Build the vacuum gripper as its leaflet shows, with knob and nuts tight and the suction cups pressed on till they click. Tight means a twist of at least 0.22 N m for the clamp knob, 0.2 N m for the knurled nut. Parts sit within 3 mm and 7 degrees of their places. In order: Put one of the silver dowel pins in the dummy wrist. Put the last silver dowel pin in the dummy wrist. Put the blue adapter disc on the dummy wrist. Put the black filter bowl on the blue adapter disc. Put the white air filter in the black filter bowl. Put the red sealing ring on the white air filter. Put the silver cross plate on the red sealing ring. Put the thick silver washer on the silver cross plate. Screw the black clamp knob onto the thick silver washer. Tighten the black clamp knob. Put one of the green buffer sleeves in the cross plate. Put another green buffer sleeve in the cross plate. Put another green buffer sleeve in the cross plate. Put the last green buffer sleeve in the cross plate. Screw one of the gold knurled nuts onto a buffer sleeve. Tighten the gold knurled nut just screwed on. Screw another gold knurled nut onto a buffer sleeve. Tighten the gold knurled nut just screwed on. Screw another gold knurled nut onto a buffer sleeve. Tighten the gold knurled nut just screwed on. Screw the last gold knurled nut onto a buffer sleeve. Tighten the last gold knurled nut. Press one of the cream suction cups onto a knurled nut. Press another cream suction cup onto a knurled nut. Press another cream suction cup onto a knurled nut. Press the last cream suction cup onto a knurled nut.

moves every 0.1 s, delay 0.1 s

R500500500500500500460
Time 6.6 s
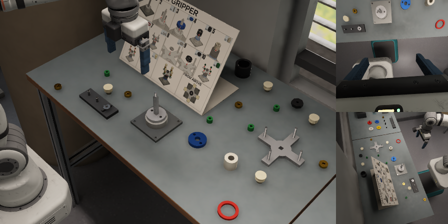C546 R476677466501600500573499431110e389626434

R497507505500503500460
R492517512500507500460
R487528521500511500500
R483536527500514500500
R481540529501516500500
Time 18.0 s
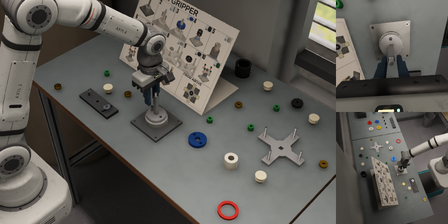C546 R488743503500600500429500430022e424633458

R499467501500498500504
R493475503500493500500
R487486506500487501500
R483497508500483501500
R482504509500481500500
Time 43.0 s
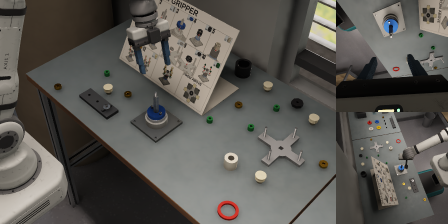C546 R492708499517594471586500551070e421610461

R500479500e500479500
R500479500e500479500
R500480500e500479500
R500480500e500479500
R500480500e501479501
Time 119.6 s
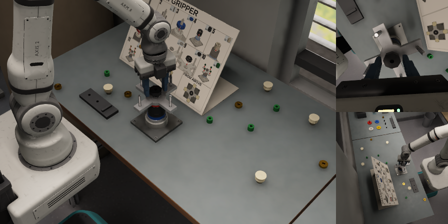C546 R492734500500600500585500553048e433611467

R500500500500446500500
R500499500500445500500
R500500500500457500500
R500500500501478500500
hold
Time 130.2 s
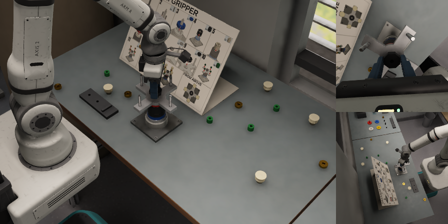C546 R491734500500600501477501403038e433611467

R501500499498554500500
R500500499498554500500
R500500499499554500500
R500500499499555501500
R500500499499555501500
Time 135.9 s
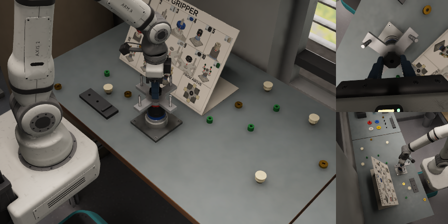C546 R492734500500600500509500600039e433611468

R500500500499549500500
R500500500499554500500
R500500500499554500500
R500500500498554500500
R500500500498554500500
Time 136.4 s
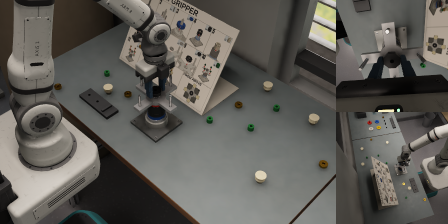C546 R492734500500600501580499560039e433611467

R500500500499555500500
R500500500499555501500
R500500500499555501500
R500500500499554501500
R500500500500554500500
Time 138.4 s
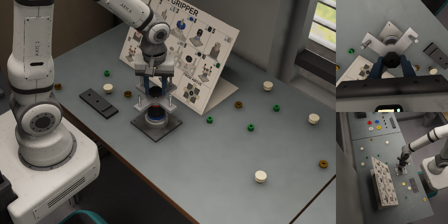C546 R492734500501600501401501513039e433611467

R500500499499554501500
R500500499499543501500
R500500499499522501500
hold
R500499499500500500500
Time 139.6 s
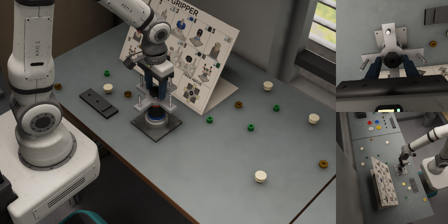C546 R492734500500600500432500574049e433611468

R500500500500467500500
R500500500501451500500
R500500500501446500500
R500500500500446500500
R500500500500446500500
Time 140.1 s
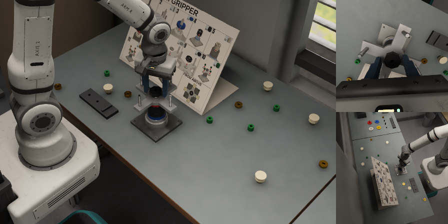C546 R492734500500600500401500513049e433611468

R500500500500445501500
R500500500501445501500
R500500500501446500500
R500500500501446500500
R500500500500445500500
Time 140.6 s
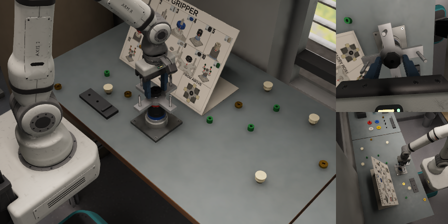C546 R492734500500600500434500425049e433611468

R500500500500445500500
R500500500500446500500
R499499500500446501500
R500500500500446501500
R500500500501446500500
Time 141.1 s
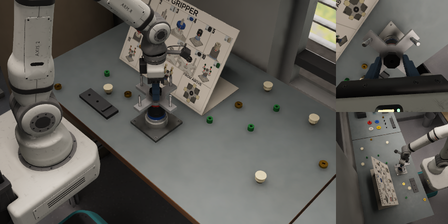C546 R492734500500600500516500401049e433611468

R500500500501445500500
R500499500501445500500
R500500500500446500500
R500500500500446500500
R500500500500445500500
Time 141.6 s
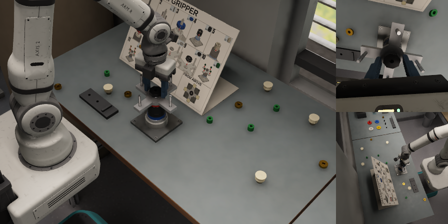C546 R492734500500600500595500468049e433611468

R500500500501445500500
R500500500501446500500
R500499500500446500500
R500499500500446500500
R500500500500445500500
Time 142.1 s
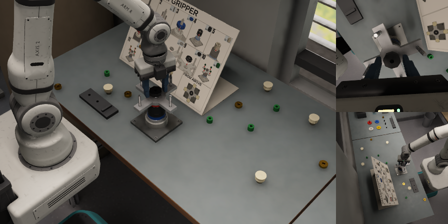C546 R492734500500600500579500561049e433611468

R500500499501445500500
R500500500501446501500
R500500500500458500500
R500500500500478500500
hold
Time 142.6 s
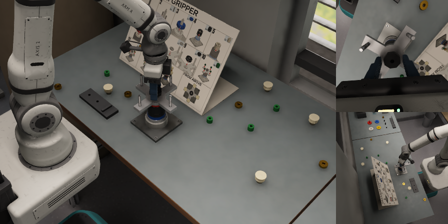C546 R492734500500600500505500600049e433611468

hold
R500500500500500500475
hold
hold
hold
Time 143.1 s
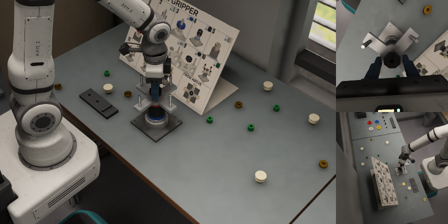C546 R492734500500600500503500600045e433611468

hold
hold
R500500500500512500500
R500500500500533500500
R500500500499550500500
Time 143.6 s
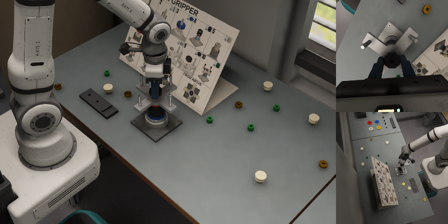C546 R492734500500600500515500599038e433611468

R500500500499555500500
R500500500499555500500
R500500500499555500500
R500500500499556500500
R500500500499556500500
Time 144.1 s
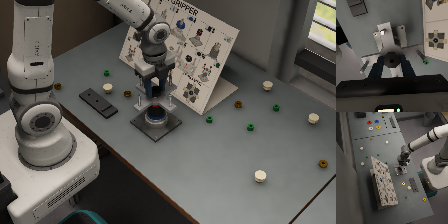C546 R492734500500600500591500542038e433611468

R500500500499555500500
R500500500499555500500
R500500500499556500500
R500500500500556500500
R500500500499556500500
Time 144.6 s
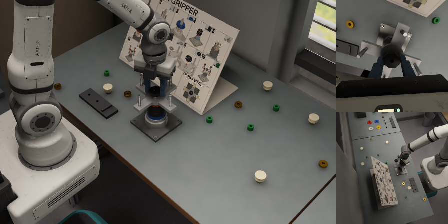C546 R491734500500600500584500446038e433611468

R500500500499555500500
R500500500499555500500
R500500500499556500500
R500500500499556500500
R500500500498556500500
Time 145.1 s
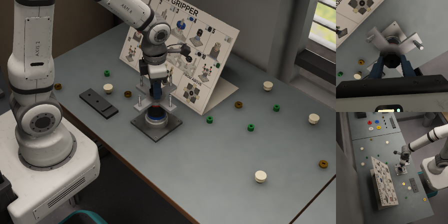C546 R491734500500600501501501400038e433611468

R500500500498556500500
R500500500498556500500
R500500499499556501500
R500500499499556501500
R500500499499545501500
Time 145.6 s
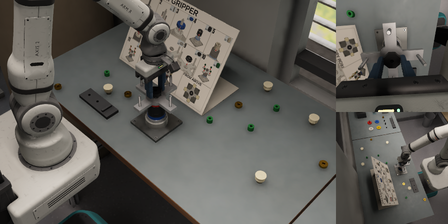C546 R492735500501600501417501444038e433611467

R500500499499524501500
hold
hold
R500500500500502501510
hold
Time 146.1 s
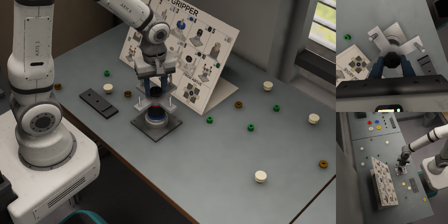C546 R492735500501600500404501470038e433611468

hold
hold
R500500499500498500500
R500500499500479500500
R500499500500459500500
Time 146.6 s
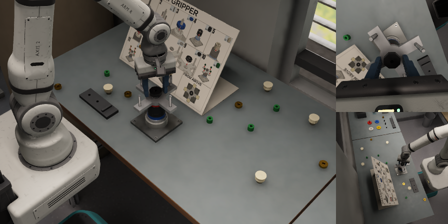C546 R492735500500600500408500461048e433611468

R500499500500448501500
R500499500500449501500
R500500500500467500500
hold
R500500500500498500500
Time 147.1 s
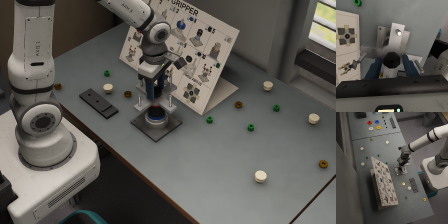C546 R492734500500600500452500412048e433611468

R500500500500500500476
hold
hold
hold
R500500500500503500500
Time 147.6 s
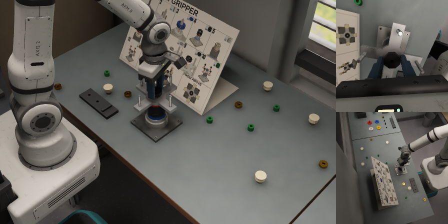C546 R492735500500600500452500412039e433611468

R500500500500515500500
R500500500500528500500
R500500500500536500500
R500500500500535500500
R500500500500524500500
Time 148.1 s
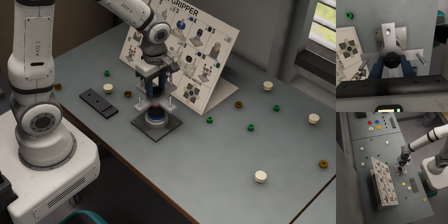C546 R492735500500600500420500440038e433611468

hold
hold
hold
R500500500500503500510
hold
hold
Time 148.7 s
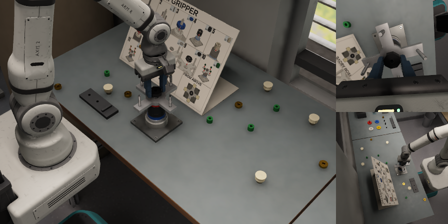C546 R491735500500600500416500446039e433611468

hold
hold
hold
R500492500
R501484500500500500490
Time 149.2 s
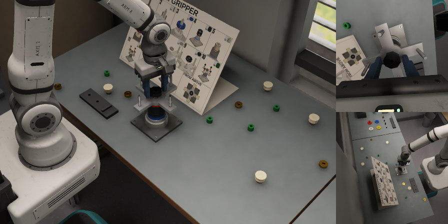C546 R492734500500600500415500448048e433611467

R504473500
R510469500500501500500
R525483501
R538504501499501500500
R543523502499501501500
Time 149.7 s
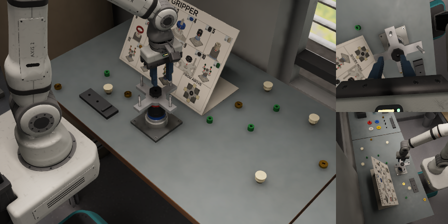C546 R498724500500600500414500449038e430610465

R541532502500502500500
R538536501
R537538501500501499500
R537538502500502500500
R537538502
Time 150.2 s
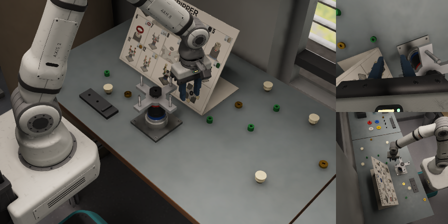C546 R521743501499600500412499452038e459621476

R534537501500501499500
R529535501500501499500
R520529501
R512522500
R505512500
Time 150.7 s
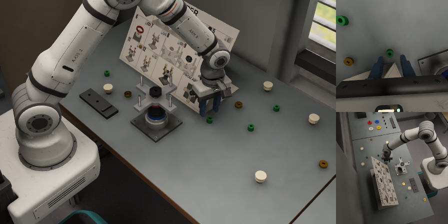C546 R534759502499600500412499453038e475633480

hold
hold
hold
R500507500
R500514501
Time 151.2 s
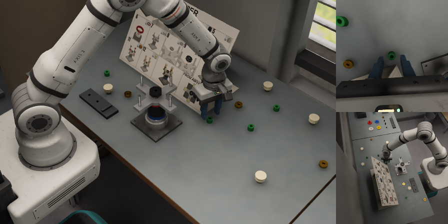C546 R535761502500600500412500453038e476634481

R500516501
R500513501
R499508500
R500503500
hold
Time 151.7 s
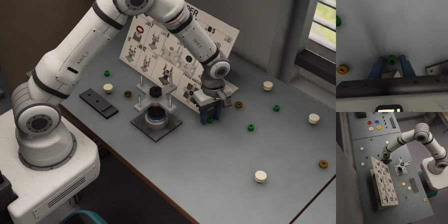C546 R535767502500600500412500453038e479637482

R500500500500500500475
hold
hold
hold
hold
hold
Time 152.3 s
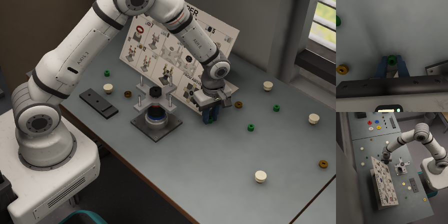C546 R535767502500600500412500453018e479637482

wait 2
R500500500500500500495
R500499500
R500495500
R499489499
R497479498
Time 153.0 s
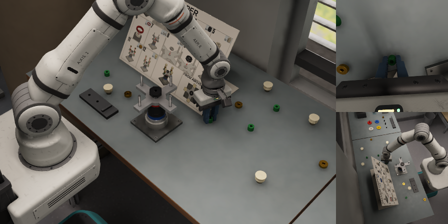C546 R535766502500600500412500453017e478636481

R493470497
R486462494
R480458492
R474458489500499500500
R472459488
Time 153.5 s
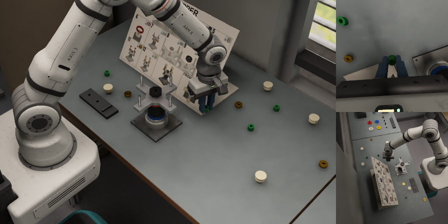C546 R529750500500600500412500453017e467626477

R471460488
R471460488500499501500
R471460488
R471462488500499501500
R470471487
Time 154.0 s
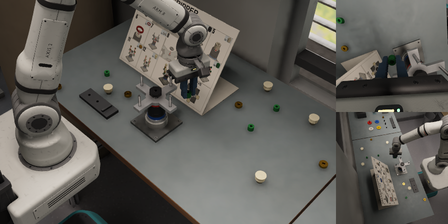C546 R514729494500600500413500451017e445614468

R470483488499499501500
R480499492
R491511496
R498512499500500500500
hold
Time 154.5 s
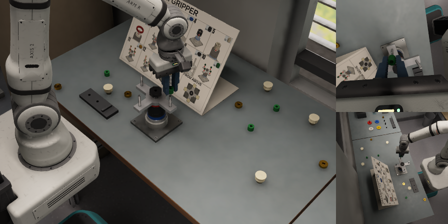C546 R503724489499600499413499450017e432611464

hold
hold
R502501500
R501502500
R500504500
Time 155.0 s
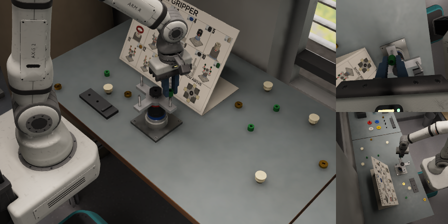C546 R503725489500600500413500450017e433611464

R500506500
hold
R500502500
hold
hold
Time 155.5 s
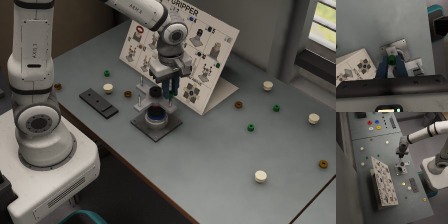C546 R503727489500600500413500450017e434611464

R500512500
R500523500
R501526500
R500521500500500500504
R500512500
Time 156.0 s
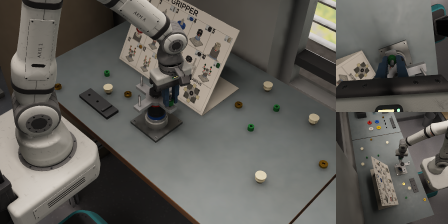C546 R503736488500600500413500450018e440613466

hold
hold
hold
R501501500500500500504
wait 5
R500501500500500500513
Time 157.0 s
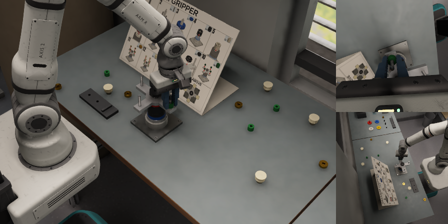C546 R503737489500600500413500450019e441613467

hold
R500500500
hold
hold
hold
R500489500
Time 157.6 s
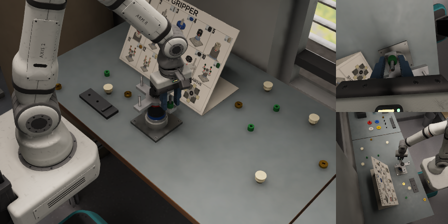C546 R503737489500600500413500450032e441613467

R500478500
R500472500
R502473500500499500506
R512473501500496500500
R524476502500492500500
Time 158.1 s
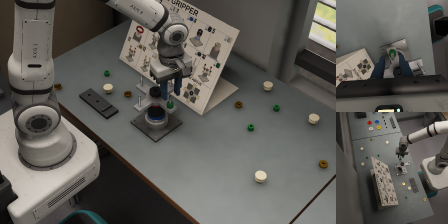C546 R504724489500600500414500448038e434611464

R537494503500488500500
R545514503500485500500
R547527503500484500500
R546529503500484500500
R545530503500484500500
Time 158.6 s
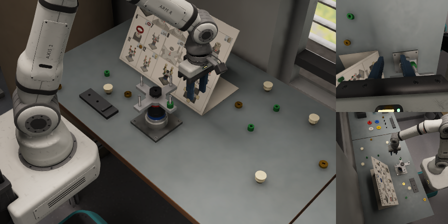C546 R526730490499600500430499428038e454618469

R546530503501484499500
R546531503501485499500
R545530503500485499500
R545530504500484499500
R545530504500484499500
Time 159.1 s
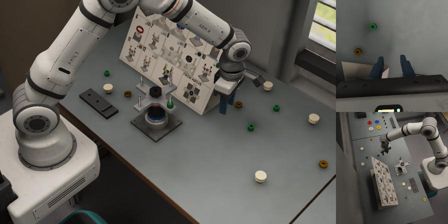C546 R550745492500600500453500412038e477633474

R542530503500486500500
R537529502500488500500
R526526502501491499500
R515521501501495499500
R506511500500498499500
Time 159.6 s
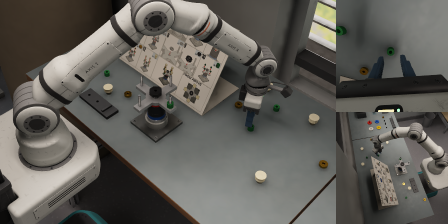C546 R566759493499600500471500404038e492648476

R502504500
hold
hold
hold
hold
R500506500
